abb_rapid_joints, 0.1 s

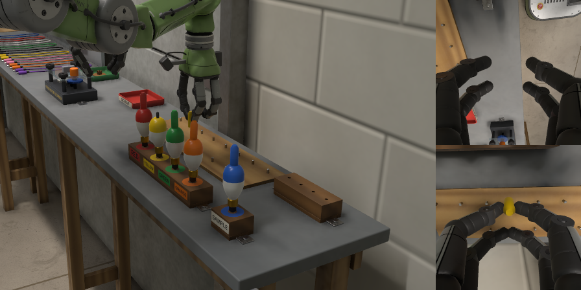R joints -28 19 39 41 139 121 77, 546 51 98, 1 1 -100, 0 100 1, 9, tips 18 -11 146, 18 14 146, -18 5 144, -18 -7 144. L joints 7 -41 80 77 111 158 96, 395 239 178, 0 0 -100, -99 13 0, 42, tips 19 29 147, 18 -29 147, -18 -29 146, -18 29 147. Torso joints 842. Base. Camera -75 -1001 500, 50 79 -36, 85 -53 2
T_ROB_R: MoveAbsJ [-28.1,18.7,38.8,41.0,138.7,120.8,76.7], vmax, fine, tool0;
T_ROB_R: g_MoveTo 8.9;
T_ROB_R: Set_thumb [18.3,-11.1,146.4];
T_ROB_R: Set_index [18.4,13.8,146.2];
T_ROB_R: Set_middle [-18.4,5.5,143.7];
T_ROB_R: Set_ring [-18.4,-6.7,143.5];
T_ROB_L: MoveAbsJ [7.4,-40.7,80.2,77.2,111.2,158.0,96.2], vmax, fine, tool0;
T_ROB_L: g_MoveTo 41.8;
T_ROB_L: Set_thumb [18.6,28.8,146.6];
T_ROB_L: Set_index [18.4,-29.0,146.8];
T_ROB_L: Set_middle [-18.4,-28.7,146.4];
T_ROB_L: Set_ring [-18.4,28.7,146.6];
Set_torso [841.8];
Set_base [0.0,0.0,0.0];

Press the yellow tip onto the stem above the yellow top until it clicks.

T_ROB_R: MoveAbsJ [-28.9,7.3,52.0,46.2,130.8,133.3,69.7], vmax, fine, tool0;
T_ROB_R: g_MoveTo 0.0;
T_ROB_R: Set_thumb [18.3,-1.8,142.6];
T_ROB_R: Set_index [18.4,0.8,141.2];
T_ROB_R: Set_middle [-18.4,-0.5,141.1];
T_ROB_R: Set_ring [-18.4,-1.6,141.2];
T_ROB_L: MoveAbsJ [7.3,-40.6,80.1,77.2,111.2,157.9,96.3], vmax, fine, tool0;
T_ROB_L: g_MoveTo 41.7;
T_ROB_L: Set_thumb [18.6,29.6,146.5];
T_ROB_L: Set_index [18.4,-29.1,146.8];
T_ROB_L: Set_middle [-18.4,-28.2,146.3];
T_ROB_L: Set_ring [-18.4,28.6,146.7];
Set_base [-0.1,-0.1,0.0];
